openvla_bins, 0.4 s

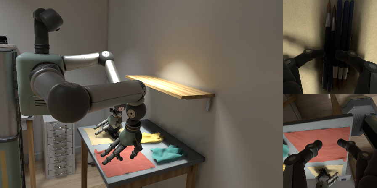R -62 266 852, -18 88 43, -90 2 -43, 30, tips 0 -25 145, 23 103 129, 0 23 147, -23 98 133. L -199 245 1318, -32 78 55, 89 4 46, 18, tips 0 19 129, 23 -103 129, 0 -17 131, -23 -102 129. Base. Camera 560, 7 -97 -22

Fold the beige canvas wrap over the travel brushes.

128 128 128 128 128 128 62 128 128 128 128 128 128 128 128 128 128 128 128 129 113 127 127 128 127 36 128 128 128 128 128 128 128 128 128 128 128 128 128 128 128
